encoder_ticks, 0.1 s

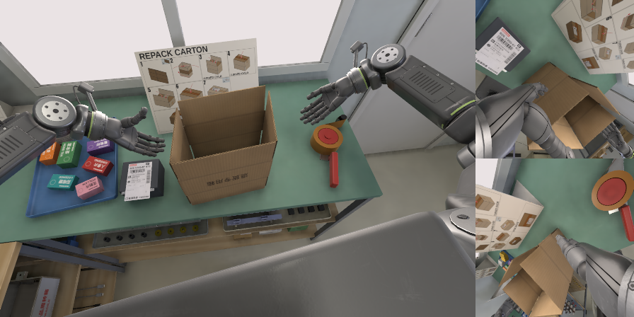R joints 39 63 -45 74 125 -75 85, 515 -311 1116, 10 100 0, 9 -1 -100, 25, tips 46 87 62, 22 120 81, 4 129 86, -15 122 82, -34 103 71. L joints 58 48 -73 90 119 -56 102, 512 79 1116, -10 -100 0, -9 1 100, 81, tips 14 31 90, 18 -110 90, 4 -111 91, -10 -112 88, -26 -105 70. Torso joints 911. Base. Head -15 59. Camera 119 -18 1565, 49 -13 -86, -26 -97 0
2494,2764,1538,2890,3466,1194,3017,25,46,87,62,22,120,81,4,129,86,-15,122,82,-34,103,71,2708,2595,1221,3069,3405,1416,3209,81,14,31,90,18,-110,90,4,-111,91,-10,-112,88,-26,-105,70,911,0,0,2048,1878,2723

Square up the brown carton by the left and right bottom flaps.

2494,2764,1538,2890,3466,1194,3017,26,56,79,68,22,116,87,4,127,88,-15,122,82,-34,103,71,2708,2595,1221,3069,3405,1416,3209,81,13,31,89,18,-110,90,4,-111,91,-10,-111,88,-26,-105,69,911,0,0,2048,1878,2723
